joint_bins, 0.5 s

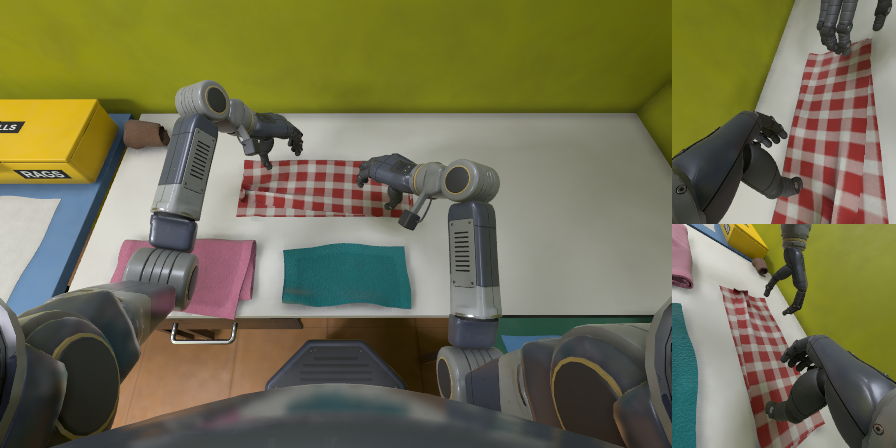R joints -1 8 1 103 35 -75 -46, 477 -89 868, 16 15 -98, 66 72 22, 62, tips 15 8 124, 21 85 125, 4 86 125, -12 86 122, -28 88 110. L joints 18 39 -26 70 43 -79 -45, 583 128 865, 0 0 -100, -59 81 0, 62, tips 15 -8 124, 21 -85 125, 4 -85 125, -12 -85 122, -27 -88 109. Torso joints 598. Base. Head 0 62. Camera 98 0 1440, 47 0 -88, 0 -100 0

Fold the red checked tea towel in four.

120 164 114 91 136 101 101 166 128 128 128 128 128 128 128 128 128 128 128 128 128 128 128 109 151 125 88 153 127 82 164 128 128 128 128 128 128 128 128 128 128 128 128 128 128 128 128 128 128 128 128 128
